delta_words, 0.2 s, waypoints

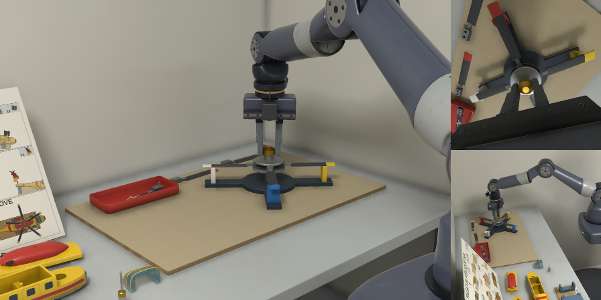R 93 440 1365, 0 100 0, 100 0 -7, 27. Base. Camera 533, 0 31 95, 100 1 0

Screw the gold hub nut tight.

R away 1 cw 30 close 27 B500500500
